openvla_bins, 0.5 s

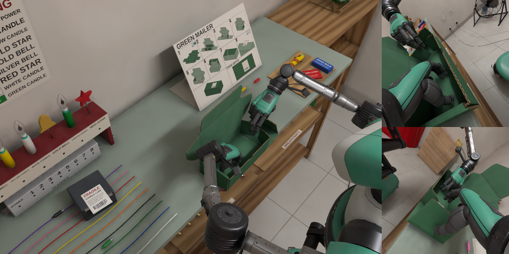R 260 -9 1403, -21 71 67, -58 47 -67, 80, tips 16 -2 124, 23 94 125, 6 93 125, -10 40 65, -22 39 59. L 139 150 1344, 0 64 77, -69 56 -46, 55, tips 14 -12 124, 24 -84 125, 6 -80 125, -10 -41 65, -21 -39 58. Base. Camera 1142, 0 -64 -76

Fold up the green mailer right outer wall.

130 126 128 123 124 132 206 128 127 128 128 123 128 128 124 128 128 128 128 128 128 128 128 128 128 128 128 128 144 128 128 128 128 128 128 128 128 128 128 128 128 128 128 128 128 128 128
